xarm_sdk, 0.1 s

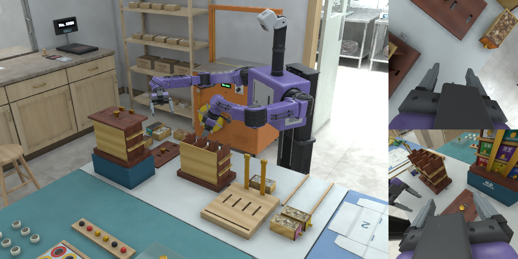R 624 -205 230, 15 86 -49, 99 -17 0, 94. L 435 -78 106, 30 -22 -93, -55 -84 2, 66. Base. Camera 1122 1537 1009, -32 -84 -44, -93 38 -3
right.set_servo_cartesian([623.7, -205.0, 230.0, -179.9, -60.9, 80.2])
right.set_gripper_position(847)
left.set_servo_cartesian([435.1, -77.7, 105.7, 178.6, -22.1, -32.6])
left.set_gripper_position(599)
base.move(0.0, 0.0, 0.0)

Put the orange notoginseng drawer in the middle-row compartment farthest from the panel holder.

right.set_servo_cartesian([623.7, -205.2, 229.8, -179.9, -60.9, 80.2])
right.set_gripper_position(850)
left.set_servo_cartesian([443.3, -140.5, 94.3, 179.1, -23.7, -45.3])
